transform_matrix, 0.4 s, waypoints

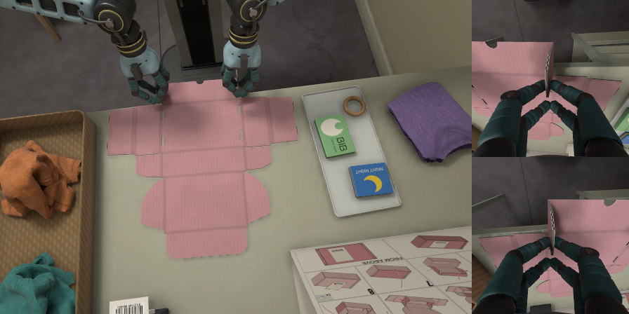R 441 -98 839, 27 8 -96, 2 100 9, 0, tips 19 -6 131, 19 8 131, -19 6 130, -19 -6 130. L 452 113 840, 26 -10 -96, 7 99 -8, 0, tips 19 5 131, 19 -10 131, -19 -6 131, -19 6 131. Base. Camera 865 67 1507, -33 2 -94, 12 99 -2
right matrix: -0.964 0.019 0.265 0.441 0.042 0.996 0.080 -0.098 -0.262 0.088 -0.961 0.839; gripper: 0.000; thumb: 0.019 -0.006 0.131; index: 0.019 0.008 0.131; middle: -0.019 0.006 0.130; ring: -0.019 -0.006 0.130
left matrix: -0.964 0.065 0.257 0.452 0.041 0.994 -0.099 0.113 -0.262 -0.085 -0.961 0.840; gripper: 0.000; thumb: 0.019 0.005 0.131; index: 0.019 -0.010 0.131; middle: -0.019 -0.006 0.131; ring: -0.019 0.006 0.131
base: 0.000 0.000 0.000

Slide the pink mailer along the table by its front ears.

right matrix: -0.966 -0.023 0.256 0.396 -0.001 0.996 0.086 -0.101 -0.258 0.083 -0.963 0.839; thumb: 0.019 0.004 0.126; index: 0.019 -0.008 0.123; middle: -0.019 -0.008 0.124; ring: -0.019 0.008 0.124
left matrix: -0.967 0.024 0.255 0.397 0.002 0.996 -0.084 0.110 -0.256 -0.081 -0.963 0.840; thumb: 0.019 -0.005 0.126; index: 0.019 0.007 0.123; middle: -0.019 0.007 0.123; ring: -0.019 -0.007 0.123
